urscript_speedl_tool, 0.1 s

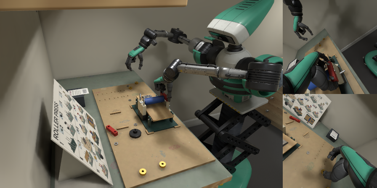R -35 431 1141, 1 100 0, -94 1 -35, 44, tips 15 17 125, 23 76 125, 6 76 125, -10 40 66, -21 39 60. L 128 489 896, 4 100 2, 36 0 -93, 48, tips 15 -3 124, 15 -88 124, 6 -45 62, -10 -43 56, -22 -42 51. Base. Camera 1415, 0 47 88, 100 -1 0

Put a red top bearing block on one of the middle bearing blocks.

speedl(in_tool([0.000, 0.000, 0.000, 0.00, 0.00, 0.00]), a=5) # right
rq_move(138) # right
set_thumb([0.000, 0.000, 0.000]) # right
set_index([0.000, 0.000, 0.000]) # right
set_middle([0.000, 0.000, 0.000]) # right
set_ring([0.000, 0.000, 0.000]) # right
set_little([0.000, 0.000, 0.000]) # right
speedl(in_tool([0.000, 0.000, 0.000, 0.00, 0.00, 0.00]), a=5) # left
rq_move(123) # left
set_thumb([-0.002, 0.017, 0.000]) # left
set_index([0.000, 0.000, 0.000]) # left
set_middle([0.000, 0.000, 0.000]) # left
set_ring([0.000, 0.000, 0.000]) # left
set_little([0.000, 0.000, 0.000]) # left
set_base([0.000, 0.000, 0.00])
